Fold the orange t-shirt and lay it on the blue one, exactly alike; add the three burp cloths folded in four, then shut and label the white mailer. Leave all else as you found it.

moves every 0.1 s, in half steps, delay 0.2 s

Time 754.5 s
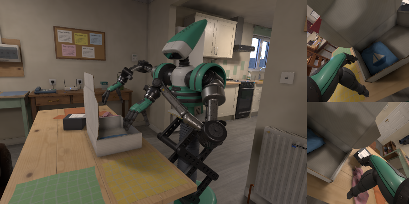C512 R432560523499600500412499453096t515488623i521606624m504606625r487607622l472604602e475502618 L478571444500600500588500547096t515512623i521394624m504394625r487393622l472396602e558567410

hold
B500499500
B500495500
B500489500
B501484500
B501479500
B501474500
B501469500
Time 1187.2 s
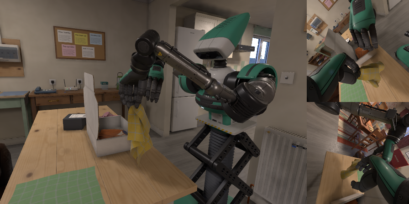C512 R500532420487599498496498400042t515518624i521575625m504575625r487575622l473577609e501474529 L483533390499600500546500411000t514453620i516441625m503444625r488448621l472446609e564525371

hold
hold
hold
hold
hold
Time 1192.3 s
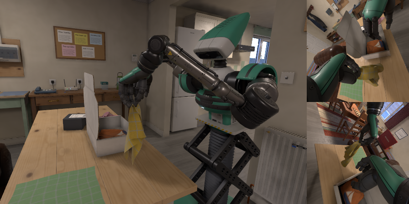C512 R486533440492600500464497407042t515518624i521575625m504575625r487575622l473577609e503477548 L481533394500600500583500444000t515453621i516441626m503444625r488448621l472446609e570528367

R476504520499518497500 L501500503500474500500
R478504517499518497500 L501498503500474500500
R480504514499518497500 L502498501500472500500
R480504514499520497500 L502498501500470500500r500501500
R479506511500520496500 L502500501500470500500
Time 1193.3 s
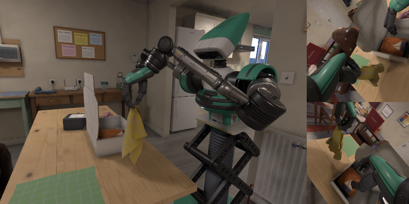C512 R474536449499600499433499426042t515518624i521575625m504575625r487575622l473577609e501483553 L481534395500600500600500493000t515453621i516440626m503444625r488449621l472446609e573528365

R478536489498520496500 L512556484504494500500
R484528488498516499500 L513552482503492499500
R489524487498512499500 L514546481503490499500
R494520482498508499500 L515544479503490499500
R496518479498508499500 L516542477502490501500
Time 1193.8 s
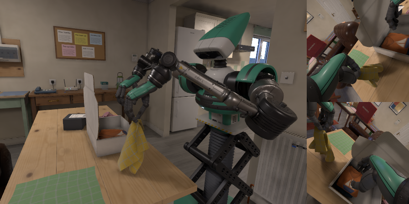C512 R468545447501600496420499440042t515518624i521575625m504575625r487575622l473577609e498484548 L484546392500600504600500502000t515453621i516440626m503444625r488449621l472446609e580534363

R498518476498508499500 L515542476502490501500
R502518478498508499500 L516540474503490499500
R502516478497506501500 L516540474503490499500
R504516479497506501500 L515538476502488501500
R505516480e498494476 L515536476503488502500
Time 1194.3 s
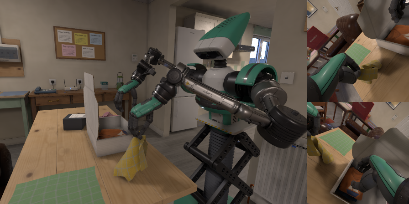C512 R468550441502600494416499446042t515518624i521575625m504575625r487575622l473577609e496484541 L488558385500600506599500512000t515453621i516440626m503444625r488449621l472446609e588539361

R505514480500504500500 L516534477502490501500
R505514480500506500500 L517534475502490501500
R506514478 L516534474502490501500
R508514479500504500500 L515532476503490499500
R507514481500504500500 L515528476503490499500e524498496
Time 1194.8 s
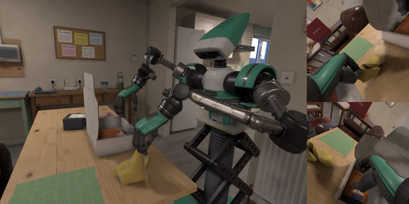C512 R469554435502600493413499451042t515518624i521575625m504575625r487575622l473577609e495484533 L492568378498600508598500522000t515453621i516440626m503444624r488449621l472446609e597542359

R506514483500504500500 L515528476502490501500
R506512483 L515528476502490501500
R506512483 L515526479502490501500
R505512484 L513522478502490501500
R504512486 L512522479502492501500
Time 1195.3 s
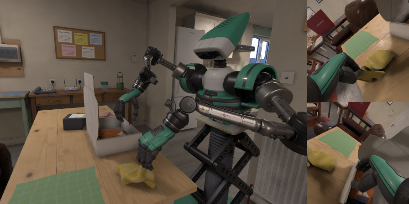C512 R470558429502600493412499453042t515518624i521575625m504575625r487575622l473577609e494484527 L495576372497599510595500531000t515453621i516440626m503445624r488449621l472446609e603543359

R504512486 L513520478502492501500
R504512486 L512520479502492501500
R506510487 L512518479502492501500
R505508489 L510516483503492499500
R501504494 L506508490
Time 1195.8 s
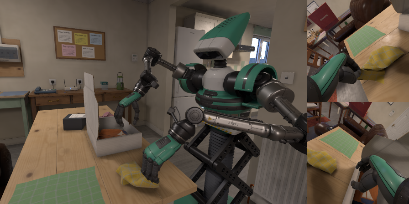C512 R471562425502600493412499453042t515518624i521575625m504575625r487575622l473577609e493486522 L499582366495599512592500539000t516453621i516440626m503445624r488449621l472446609e608543358

hold
R502500501
R502500501
hold
hold
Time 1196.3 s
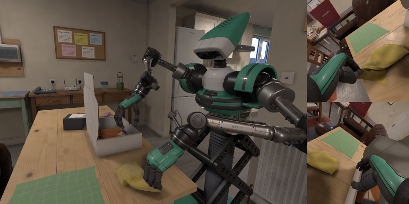C512 R472563424502600493412499453042t515518624i521575625m504575625r487575622l473577609e493487520 L500585363495599513591499542000t516453621i516440626m503445624r488449621l472446609e610543358

R506506490500504500500t500501500i500498500m500499500r500496500l500496500e504496481 L500500500502500501500
R511512478500506500500t500510498i500495499m500497499e504498470
R515516472497508501500t500502500i500498500m500497500r500498500l500498500e504504463 L501500498503500502500
R516518470497508501500t500506499i500497499r500499500l500499500
R516526470498508499500t501516497i500491499m500495499 L503500499503500502500
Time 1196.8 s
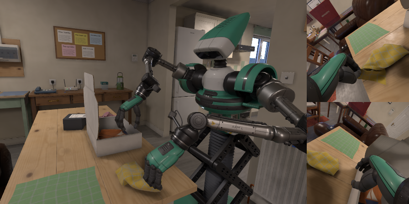C512 R473565420502600493410499456035t515523624i521572625m504574625r488572622l473574609e494486516 L500584363494599514591500542000t516453621i516440626m503445624r488449621l472446609e610543358

R515526467498510499500t500501500i500499500m500499500 L501498498505500503500
R516530470497512501500t501510498i500494499m500496499 L500500500505500503500
R516534470497510501500t499490502i500504501m500501501 L500498500505500503500
R514536473498510499500 L502498501505500503500
R513538475498510499500e498542468 L503500499503500502500e504498500
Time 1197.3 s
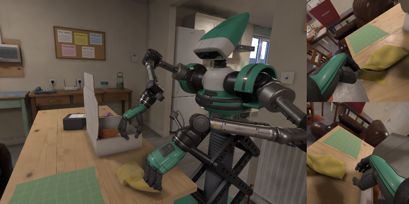C512 R478573412502600491407498465022t516531622i521567624m504570625r488572622l473574609e494490505 L500585363492598518591500542000t516453621i516440626m503445624r488449621l472446609e611543358

R511540478499508502500e491556476 L500500500505500503500e505496499
R509544482499506502500e493556481 L500500500505500503500
R509546485500504500500e495558481 L501500498505500503500
R507542488500504500500e497552486 L501498498505500503500
R504540493
